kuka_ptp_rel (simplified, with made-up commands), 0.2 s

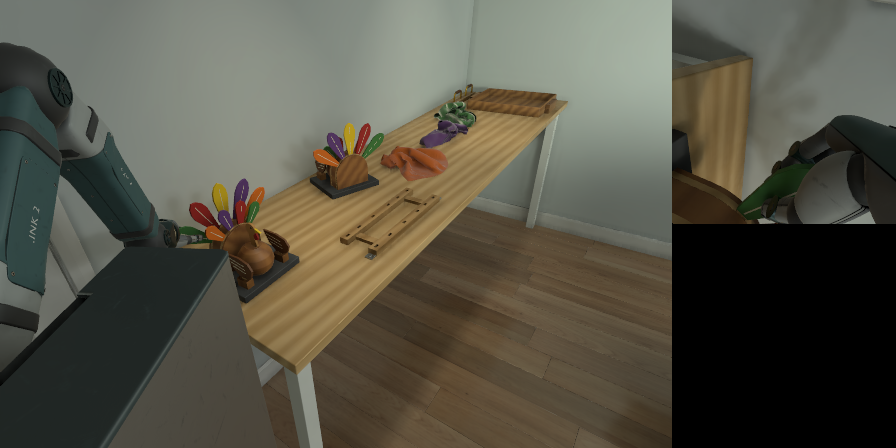R joints 73 46 110 -41 -69, 221 -628 143, -36 -77 -54, 91 -42 0, 3, tips 15 38 124, 24 57 125, 7 56 125. Torso joints 703. Base. Camera -279 131 653, 16 -84 -52, -99 -15 -7

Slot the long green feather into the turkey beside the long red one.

PTP_REL {A1 -0.01, A2 -0.04, A3 0.06, A4 -0.03, A5 0.00}
GRIP(8.9)
SET_thumb({thumb_x -0.1, thumb_y -5.8, thumb_z -0.1})
SET_index({index_x 0.3, index_y 6.1, index_z -0.1})
SET_middle({middle_x 0.1, middle_y 5.3, middle_z 0.1})
